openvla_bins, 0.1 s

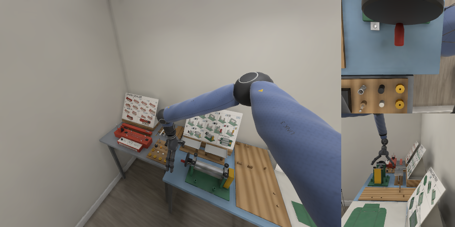R 47 319 827, 21 89 40, -44 46 -77, 152, tips 0 -118 158, 15 117 161, -15 117 161. Base. Camera 829, 0 -83 -56

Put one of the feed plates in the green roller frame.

131 115 121 128 132 131 255 128 129 128 128 128 128 128 127 128 128 128 128
